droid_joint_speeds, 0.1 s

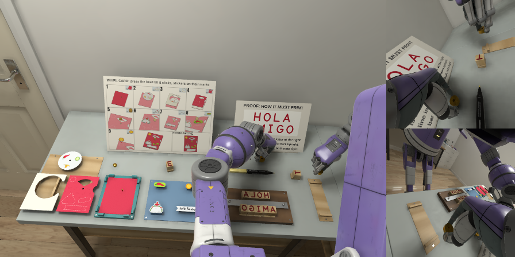R joints 97 32 -80 46 114 -94 -108, 543 -209 92, -1 0 -100, -51 86 0, 11, tips 15 28 124, 16 63 125, 7 45 63, -10 43 56. L joints 92 8 -85 43 90 -42 -26, 639 -32 24, 0 0 -100, -59 81 0, 18, tips 15 -23 124, 15 -69 125, 6 -43 75, -10 -40 66. Torso joints 457. Base. Camera -17 260 894, 67 -1 -74, 4 -100 5

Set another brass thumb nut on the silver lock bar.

[0.00, 0.00, 0.00, 0.01, 0.00, 0.00, 0.01, 1.00, 0.000, 0.000, 0.000, 0.000, -0.010, -0.005, 0.000, 0.000, 0.000, 0.000, 0.000, 0.000, -0.05, -0.03, 0.02, -0.08, 0.01, 0.03, -0.08, 0.88, 0.000, 0.000, 0.000, 0.000, 0.000, 0.000, 0.000, 0.000, 0.000, 0.000, 0.000, 0.000, 0.000, 0.000, 0.000, 0.00]
